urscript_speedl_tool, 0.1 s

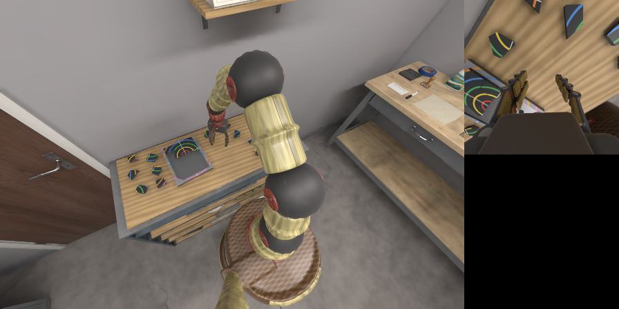R -70 796 557, -1 100 0, 97 1 -26, 66. Base. Camera 870, 0 86 51, 100 0 0

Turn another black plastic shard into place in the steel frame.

speedl(in_tool([0.072, 0.255, -0.006, 0.05, -0.02, -1.35]), a=5)
rq_move(127)
set_base([0.000, 0.000, 0.00])
